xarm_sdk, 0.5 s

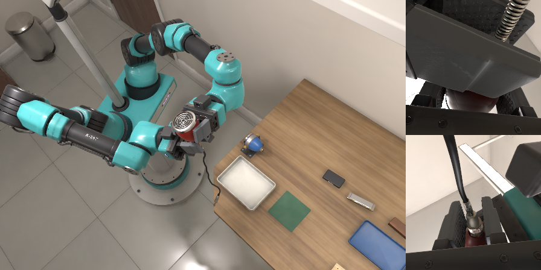R 648 -272 599, 93 9 35, -9 100 -2, 24. L 630 -277 661, -15 -93 33, 97 -8 22, 60. Camera 952 -580 1396, -33 36 -87, 89 42 -16
right.set_servo_cartesian([648.0, -271.7, 598.6, -3.2, 69.7, 2.0])
right.set_gripper_position(218)
left.set_servo_cartesian([629.8, -277.0, 660.9, 32.9, 66.5, -64.0])
left.set_gripper_position(545)

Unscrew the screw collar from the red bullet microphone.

right.set_servo_cartesian([648.5, -270.3, 597.8, -18.5, 70.3, 12.1])
left.set_servo_cartesian([629.4, -277.2, 661.8, 32.9, 66.5, -64.1])
left.set_gripper_position(455)
